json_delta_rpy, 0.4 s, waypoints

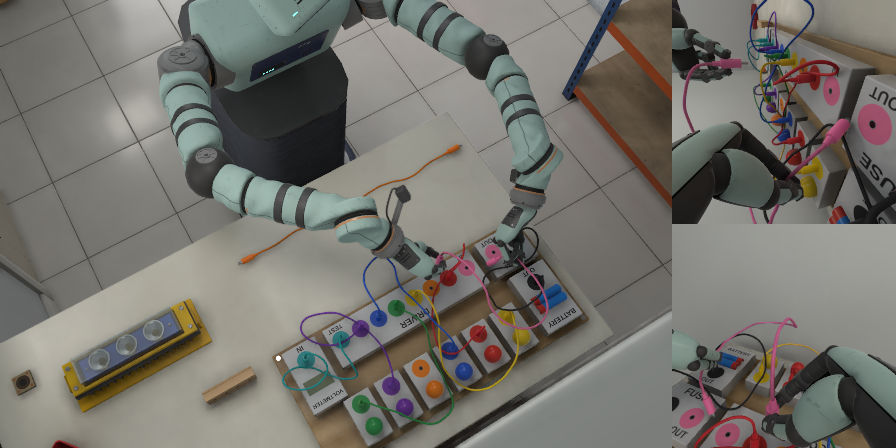R 756 4 998, 0 63 -78, 100 0 0, 2, tips 11 28 104, 13 48 106, 5 37 55. L 823 147 949, 70 2 -72, -10 99 -6, 0, tips 12 -35 105, 14 -42 105, 5 -37 58. Base. Camera 1042 -359 2180, -34 18 -92, 49 87 -1

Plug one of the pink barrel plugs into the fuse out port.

{"right": {"position": {"x": -20.7, "y": -28.2, "z": 8.9}, "rotation": {"roll": -0.7, "pitch": 0.3, "yaw": -0.2}, "grip": 0.00, "thumb": {"thumb_x": 1.4, "thumb_y": 7.4, "thumb_z": -2.0}, "index": {"index_x": 1.1, "index_y": -6.7, "index_z": -2.1}, "middle": {"middle_x": 0.0, "middle_y": 0.0, "middle_z": 0.1}}, "left": {"position": {"x": -14.7, "y": -0.9, "z": 45.3}, "rotation": {"roll": -0.1, "pitch": -0.9, "yaw": -0.4}, "thumb": {"thumb_x": 1.5, "thumb_y": -14.3, "thumb_z": -5.0}, "index": {"index_x": 2.3, "index_y": 12.5, "index_z": -4.9}, "middle": {"middle_x": 0.0, "middle_y": 0.0, "middle_z": -3.0}}, "base": {"forward": 0.1, "left": 0.7, "turn_left": 0.0}}
